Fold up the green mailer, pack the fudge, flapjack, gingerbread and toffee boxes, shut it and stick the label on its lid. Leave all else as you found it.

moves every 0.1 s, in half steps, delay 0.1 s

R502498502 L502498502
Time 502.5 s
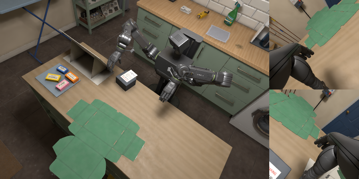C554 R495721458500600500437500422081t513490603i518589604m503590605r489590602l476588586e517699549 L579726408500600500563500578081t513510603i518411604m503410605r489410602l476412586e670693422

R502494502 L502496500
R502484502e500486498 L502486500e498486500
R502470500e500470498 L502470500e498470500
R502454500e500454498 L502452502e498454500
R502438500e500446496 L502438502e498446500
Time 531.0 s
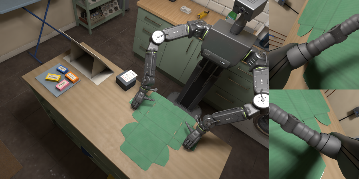C554 R544767415486598512464506407076t602501526i517590604m502590604r489590602l475588585e562677492 L630767347513598489585495553077t602499526i517410604m503409604r489410602l476413586e704677369

R592504558502484494500 L596504548506514498500
R587504561502484494500m501498501 L594504552504514496500
R585504565502482494500e492498552 L592504556504516496500
R579504567502482496500i502502499m501497501e494498550 L586504555504518496500
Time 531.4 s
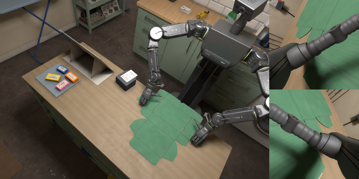C554 R557767424486599510472506404076t602501526i516589604m502591605r489590602l475588585e560677502 L644767354512599488589495546078t602499526i517409603m502409604r489410602l476413586e719675368

R564504555502484496500m501496501 L568504548506516498500
R545504542504488496500 L549504536
R526504526i501504499 L530504523504506498500
R515502513 L515502511
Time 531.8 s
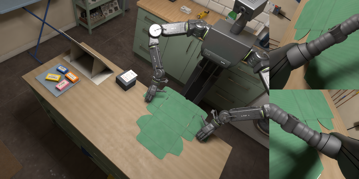C554 R565767431486599509479506403076t602501526i517589604m502591605r489590602l475588585e559677508 L653767360511599489592494540078t602499526i517409603m502409604r489410602l476413586e729675369

R505496506m501496501 L506496504e504500500
R504486500502498496500i502501500m501495501 L500486502e506498500
R504470496497498494500 L496470502506502504500
R507450493489498489500i501499501m501501500 L492450505509500513500i501501501m501499501
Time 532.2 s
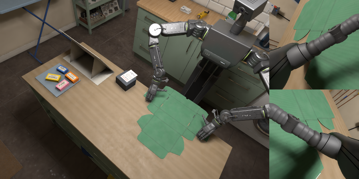C554 R566765431488599510479507402075t602501526i517591604m503587605r489590602l475588585e559676509 L653765360511599490592494539075t602499526i518410604m503413605r489410602l476413586e730675369

R509426491481498482500 L485424507512500521500m500497500
R509412487478498478500 L481410509516500525500
R507428491481498482500 L485428507512500521500
R504458494
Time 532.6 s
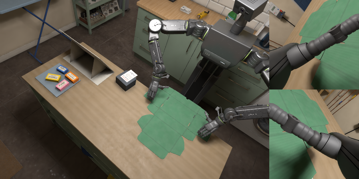C554 R567753429497600499481499402076t602501526i518589604m504589605r489590602l475588585e559671515 L651753362499600497592502539076t602499526i518412605m503410605r489410602l476413586e736670370

hold
hold
hold
hold
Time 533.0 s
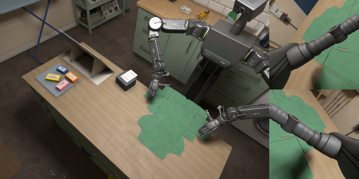C554 R568751428499600497481497402076t602501526i518589604m504589605r489590602l475588585e559670516 L650751362497600499592503539076t602499526i518412605m503410605r489410602l476413586e737669370

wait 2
R498500502 L500500502
hold
R498500500
hold
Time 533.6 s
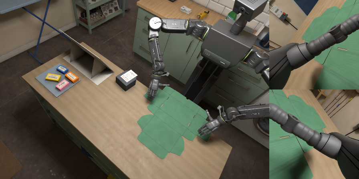C554 R567751428499600497481497402076t602501526i518589604m504589605r489590602l475588585e559670516 L650751362497600499592503539076t602499526i518412605m503410605r489410602l476413586e737669370

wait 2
R502500502
Lt497507511i500495498m500499499
Lt485519532i500489494m500493496r500496498l501497498
Lt466526546i500483490m500486491r500490494l500492495
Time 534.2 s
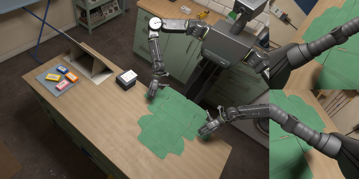C554 R567752428499600497481497402076t602501526i518589604m504589605r489590602l475588585e559670516 L650751362497600499592503539081t599506539i518409603m503408604r489409602l476413586e737669370

Lt445525546i500484489m500484489r500483489l500489492
Lt428516533i500486489l499484485
Lt443507516i500492492m500491493
Lt467502504r500494495
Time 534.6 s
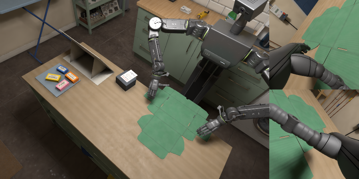C554 R567752428499600497481497402076t602501526i518589604m504589605r489590602l475588585e559670516 L650751362497600499592503539081t527532589i518392592m503392593r489393591l475399575e737669370

Lt487500500l499495495
hold
Rl501499501
Rt497493512i500503499m500502500 Lt498500499l500499499
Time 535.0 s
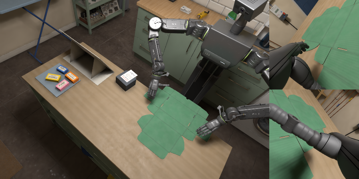C554 R567752428499600497481497402076t602501526i518589604m504589605r489590602l475588585e559670516 L650751362497600499592503539081t514532589i518390590m503389591r489389588l474395570e737669370

Rt485481532i500511494m500508496r500504498l501502499
Rt466474547i500515491m500512493r500509495l500507495
Rt445475546i500515489m500517488r500516490l500511492
Rt428484533i500513490m500512491r500516488l499515486
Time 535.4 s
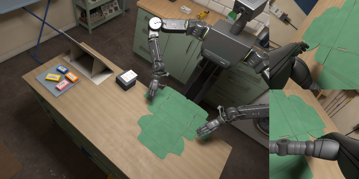C554 R567752428499600497481497402081t572475573i518602598m503601599r489599597l475593582e559670516 L650751362497600499592503539081t513532589i518390590m503389591r489389588l474395569e737669370

Rt445493516i500509492m500510493
Rt466499504i500504495m500505496r500506494
Rt486501500i500501498
R506500504r500502499l499503496 L498498506500502500500t500497503i500504503m501503503r500503503l501502503
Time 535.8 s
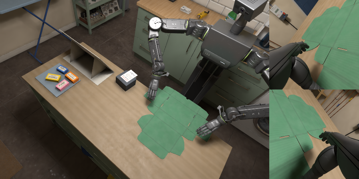C554 R567752428499600497481497402081t515468589i518610590m503611591r489610588l475603573e559670516 L650751362497600499592503539081t513532589i518390590m503389591r489389588l474395569e737669370

R532506525498500500500r500501500 L478500526500514498500t500492507i500509507m501509507r500509507l502507508
R563512545494500498500e505522539 L456504551500528496500t500488509i500513509m500512509r500513509l502510511e445488487
R585518563492498497500e510532553 L438506569500538496500i500512509m500513509r500513509l501511510e421486484
R597520570488498497500e513536557 L429506579500542496500t500494505i500512508m500512508r500513508l501511509
